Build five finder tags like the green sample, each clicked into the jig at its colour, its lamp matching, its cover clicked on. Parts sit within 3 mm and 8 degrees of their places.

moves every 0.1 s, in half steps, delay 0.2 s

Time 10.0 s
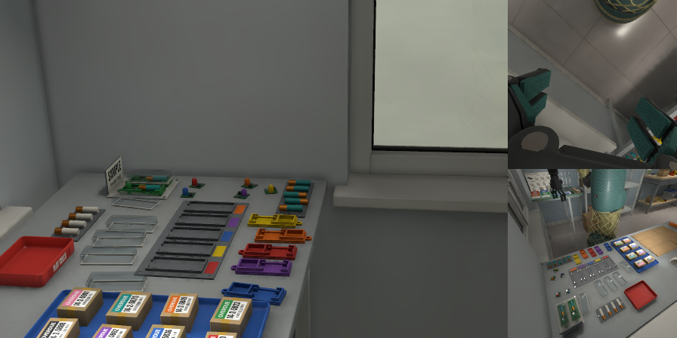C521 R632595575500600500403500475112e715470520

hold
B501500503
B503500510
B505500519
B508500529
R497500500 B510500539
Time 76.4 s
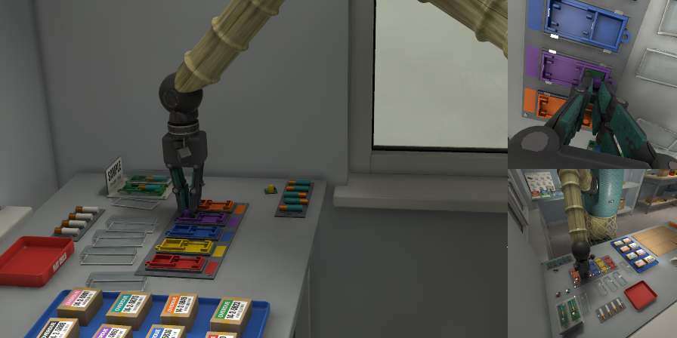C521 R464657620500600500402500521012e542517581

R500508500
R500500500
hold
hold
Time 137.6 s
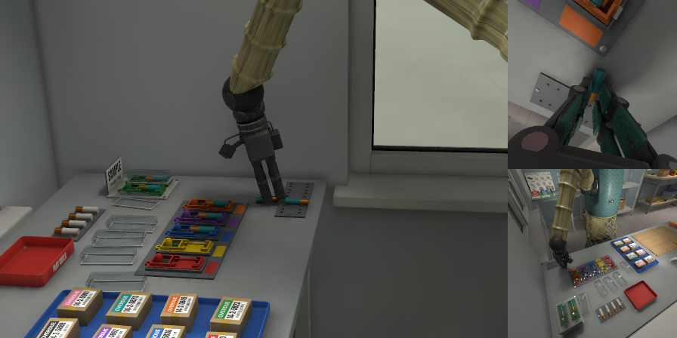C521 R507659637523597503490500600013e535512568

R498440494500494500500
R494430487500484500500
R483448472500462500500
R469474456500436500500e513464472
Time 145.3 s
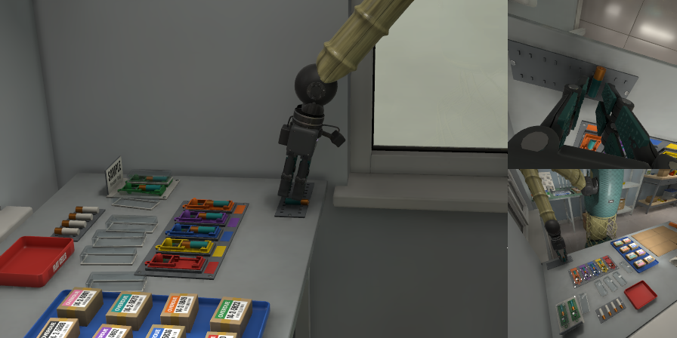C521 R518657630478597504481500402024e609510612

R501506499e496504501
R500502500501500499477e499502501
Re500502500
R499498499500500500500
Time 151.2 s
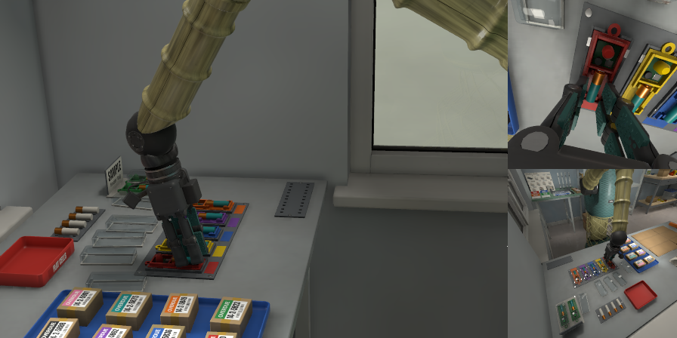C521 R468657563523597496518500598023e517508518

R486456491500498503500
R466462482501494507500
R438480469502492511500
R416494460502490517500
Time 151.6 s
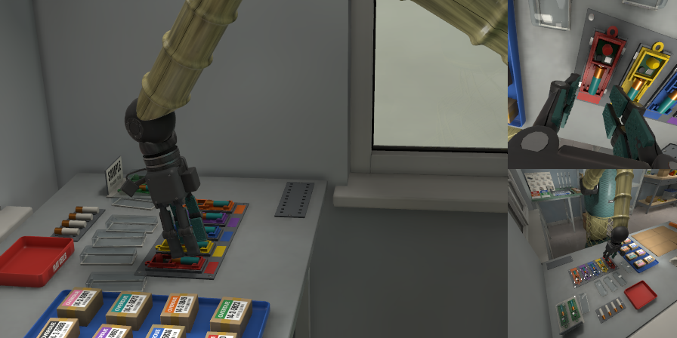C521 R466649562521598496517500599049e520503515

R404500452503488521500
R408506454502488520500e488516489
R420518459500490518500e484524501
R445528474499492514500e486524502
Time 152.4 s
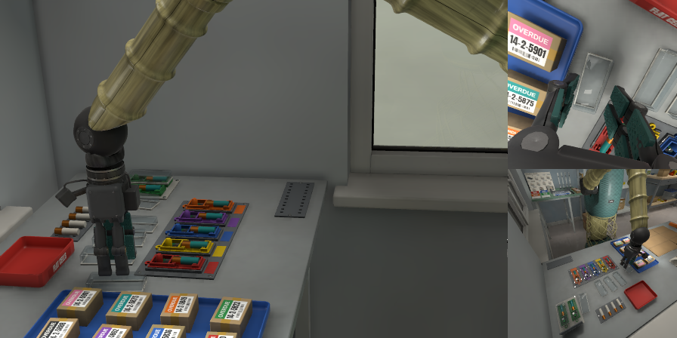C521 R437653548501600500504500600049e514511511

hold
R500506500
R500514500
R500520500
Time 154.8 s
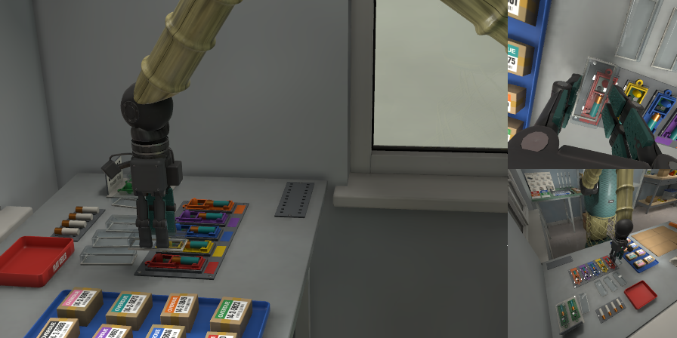C521 R460647563500600500516500599042e525497519

R508530506501502499500e488518508
R500514500
R499502499500500500500
hold
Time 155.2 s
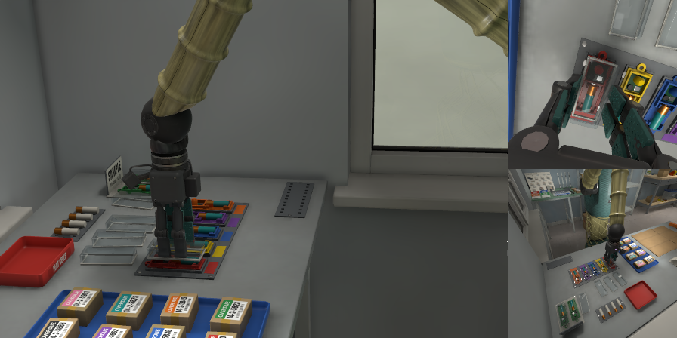C521 R462653565500600500518500598042e523500522

hold
R500500500
R501504499
R501510499
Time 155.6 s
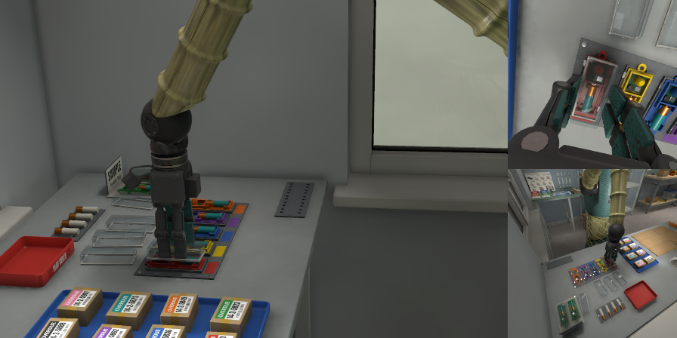C521 R462653565500600500518500598042e523500522

R500512500
R499510499
R500510500
R500510500
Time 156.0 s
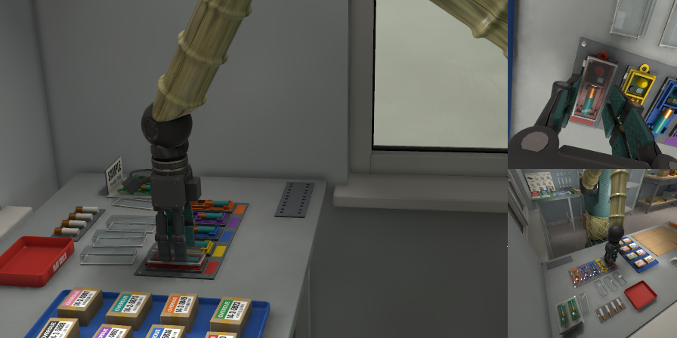C521 R462655564500600500518500598042e522501523

R500512500
R500514500
R500518500
R500524500
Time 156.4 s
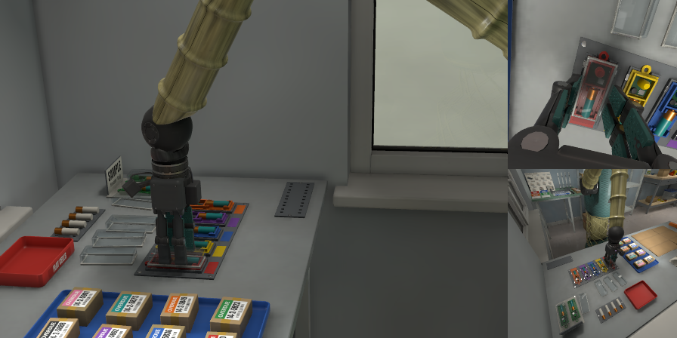C521 R462656564500600500518500598042e522502523

R500528500
R500530500
R500502500
hold
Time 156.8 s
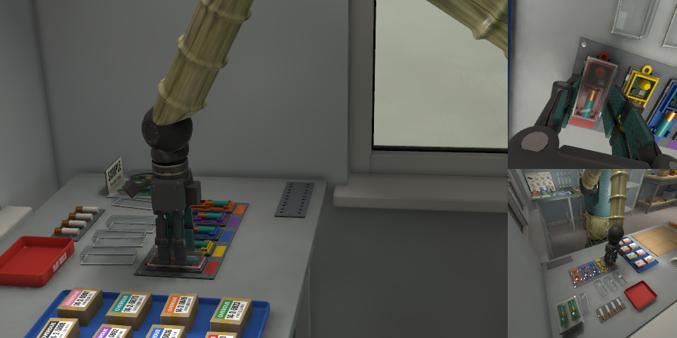C521 R462656564500600500518500598043e521503523

hold
hold
hold
hold
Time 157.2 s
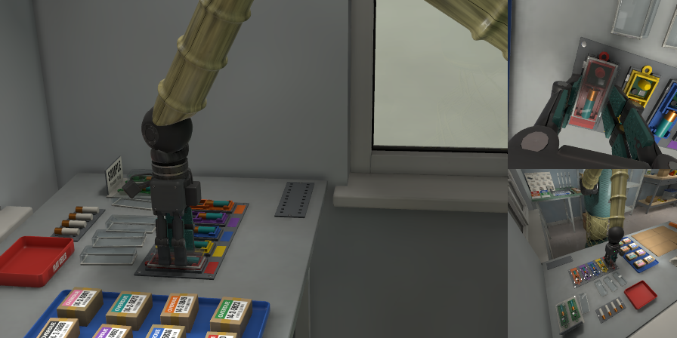C521 R462656564500600500518500598042e522502523

R501500501500500500510
R501500501500500500507
R500500500
hold
R500492497
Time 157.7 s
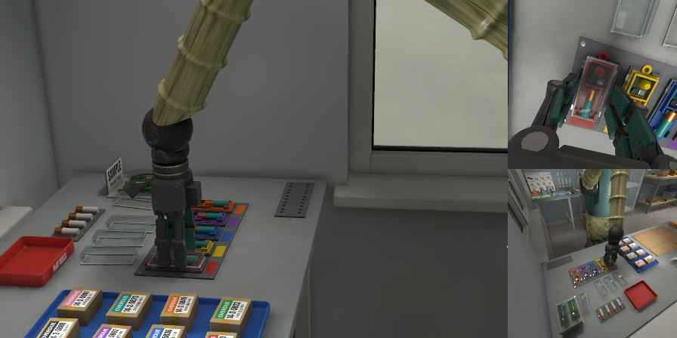C521 R462656565500600500518500598049e522502523

R501478499
R496464501
R486456505500498500500
R464464511499496499500
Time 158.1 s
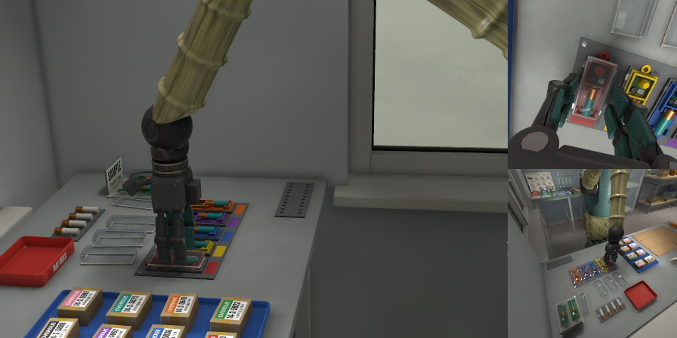C521 R462652565500600500518500598049e523500521

R434480519499494499500
R409498527500492500500e468548515
R396502531500492500500e463562522
R402506531500492500500e462568523
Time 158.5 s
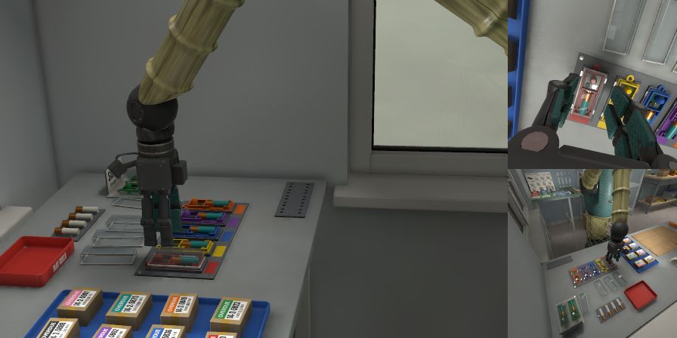C521 R451647568500600499514501599049e520504522

R416518526501492501500e466568522
R440528516501494501500e473558518
R470530508
R490520504
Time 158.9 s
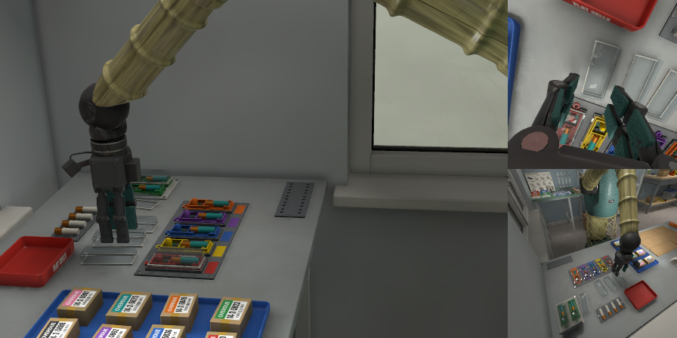C521 R432650574501600500508500600049e513519527

hold
hold
R500508497
R499514499
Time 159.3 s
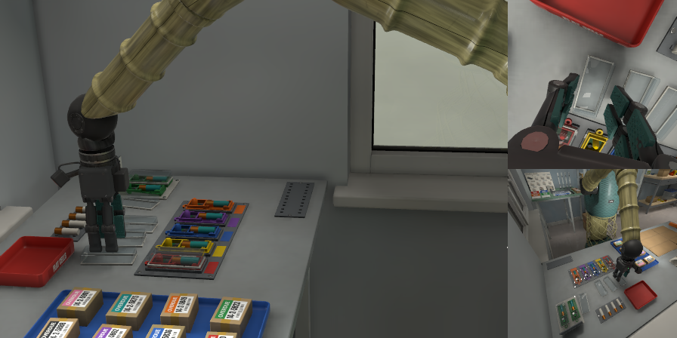C521 R429653575501600500508500600049e511521528

R500520500
R500522500
R500518500
R500512500
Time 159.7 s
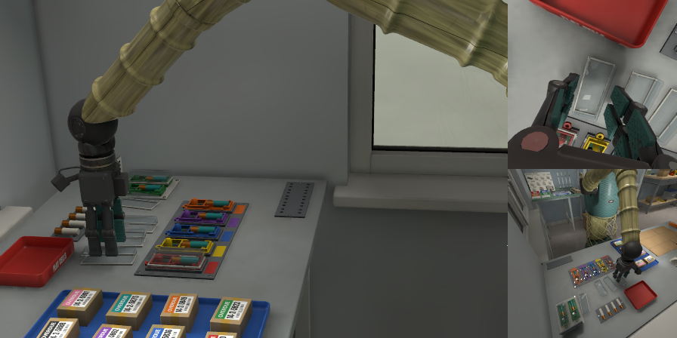C521 R429657575501600500508500600049e510524528

hold
R501502499500500500480
hold
hold
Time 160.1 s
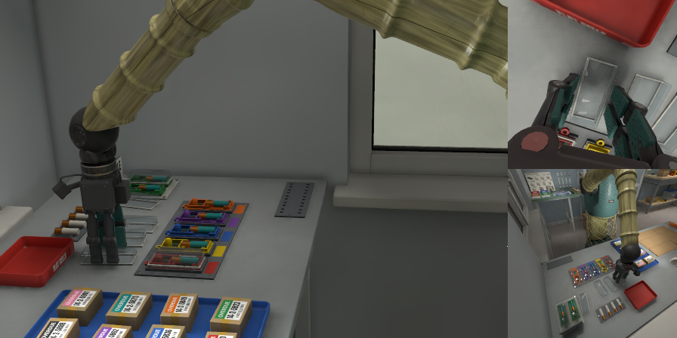C521 R429659575501600500508500600049e510525528

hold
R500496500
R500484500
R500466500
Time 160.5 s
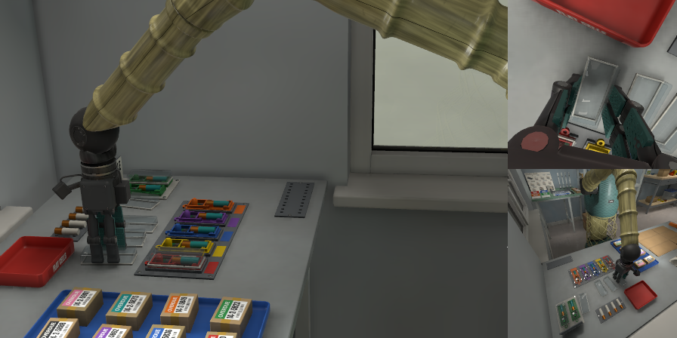C521 R429659575501600500508500600042e510525528

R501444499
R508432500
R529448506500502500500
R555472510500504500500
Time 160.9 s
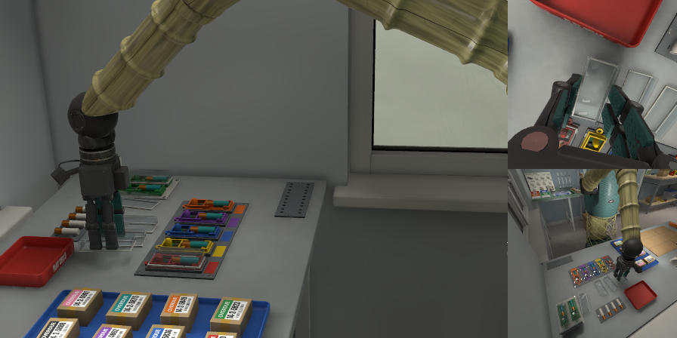C521 R430647575500600500508500600043e513518526

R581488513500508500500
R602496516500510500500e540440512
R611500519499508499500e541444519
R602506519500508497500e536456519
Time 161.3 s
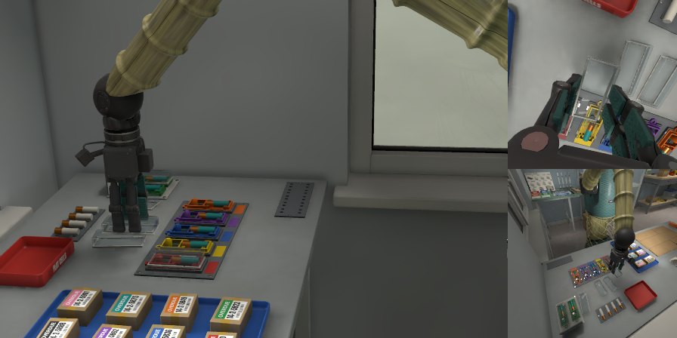C521 R446645577499600500513500599042e520505527

R579524513500506497500e522478518
R552536507500504497500
R525536504
R508528500
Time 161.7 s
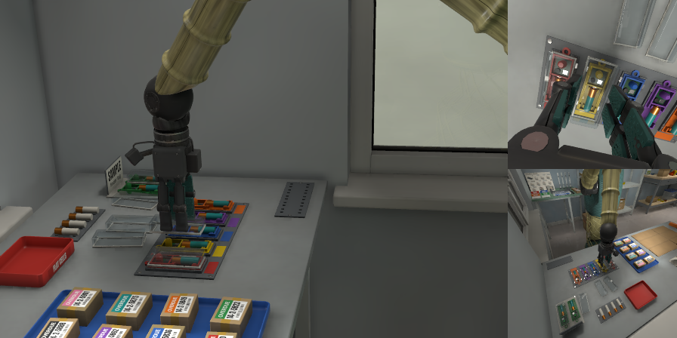C521 R464649580500600500517500598042e525500532

R501514499
hold
hold
R500500500
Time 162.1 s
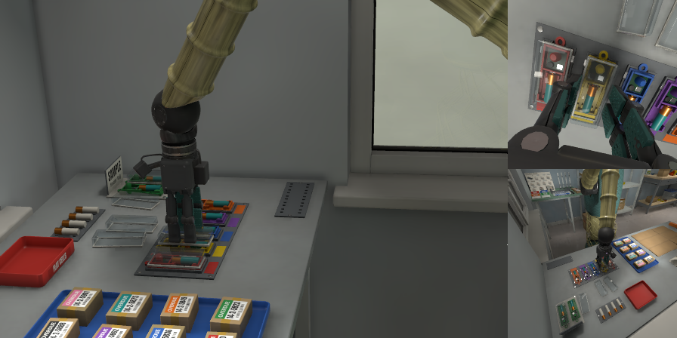C521 R465653581501600500517500598042e524502532

R499504501
R499508501
R500510500
R499510499
R499510499
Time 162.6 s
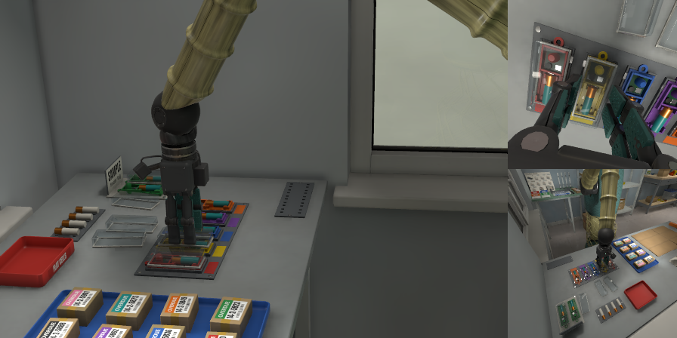C521 R465655581501600500517500598042e524503533

R500510500
R500512500
R500514500
R500518500
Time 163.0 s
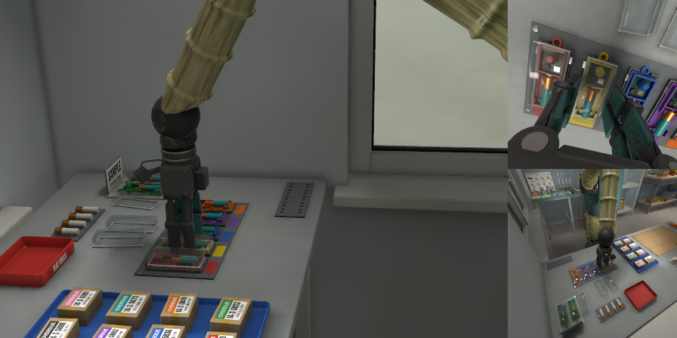C521 R465656581501600500517500598042e523504533

R500524500
R500528500
R500530500
R499504501
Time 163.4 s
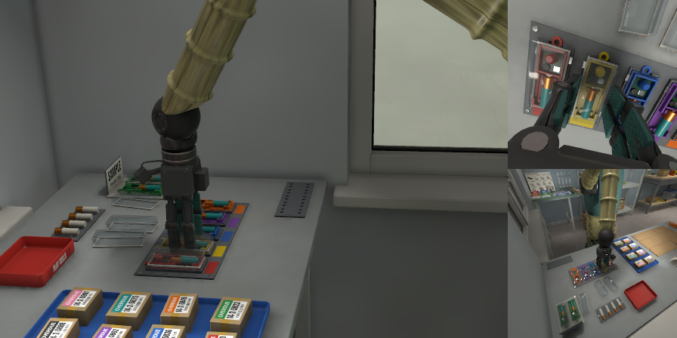C521 R465656581501600500517500598042e522505533

hold
R500502500
hold
hold
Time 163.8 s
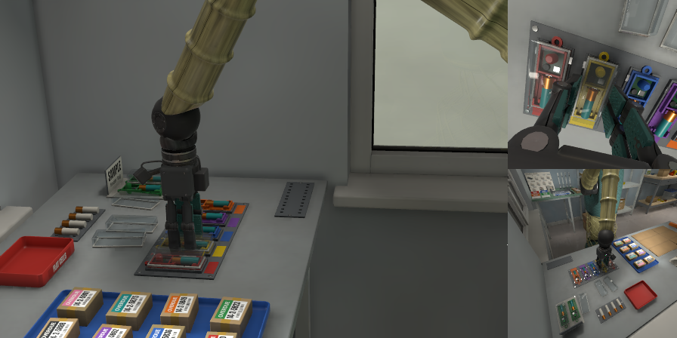C521 R465656581501600500517500598042e523505533

hold
R500500500
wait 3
R500500500500500500510
R500500500500500500507
hold
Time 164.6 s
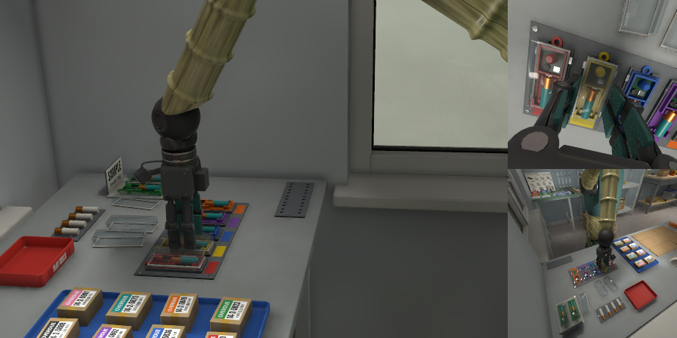C521 R465656581501600500517500598042e523504533

hold
R500498500
R500486500
R500472500
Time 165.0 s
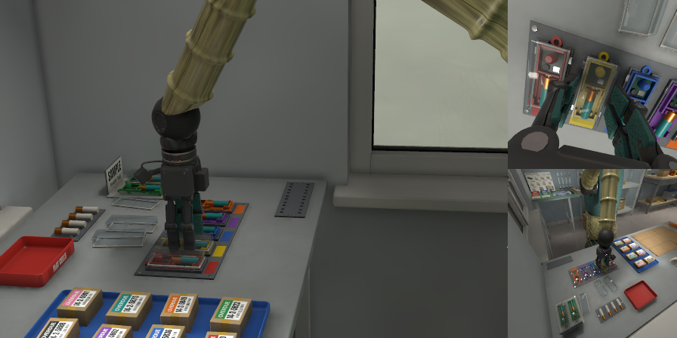C521 R465656581501600500517500598049e523504533

R490460504
R474458507500498500500
R444472518500494500500
R418490528500490500500
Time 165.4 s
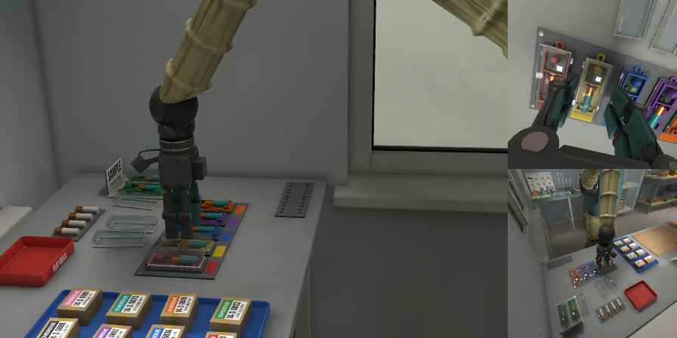C521 R462649582500600500517500599049e524501531

R400500535500488500500
R394504538500488500500e467570532
R407512534500488503500e470572535
R428524527500490503500e473568527
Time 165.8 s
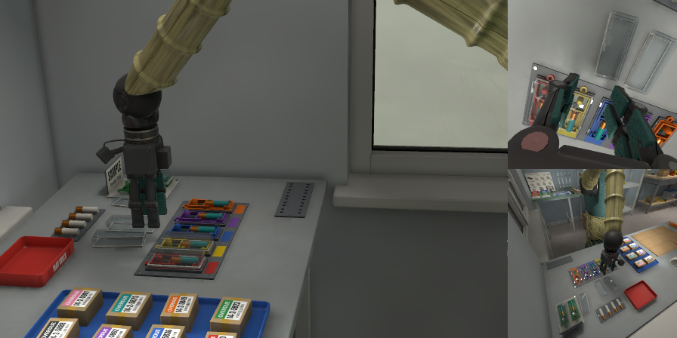C521 R439648590501600500507500600049e518513535

R455530516e481552517
R478526506e490530509
R496514501
hold
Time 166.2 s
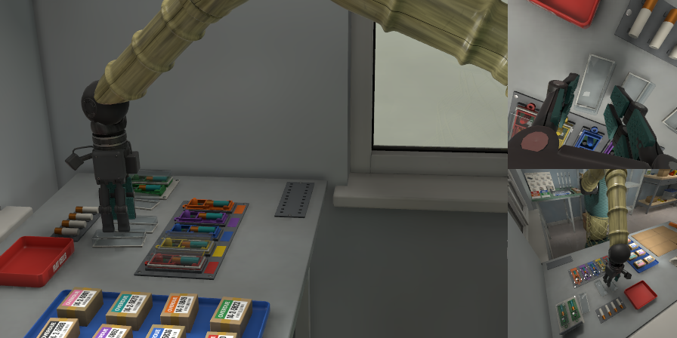C521 R431653593501600500504500600049e513525539

hold
hold
R500506500
R500512500
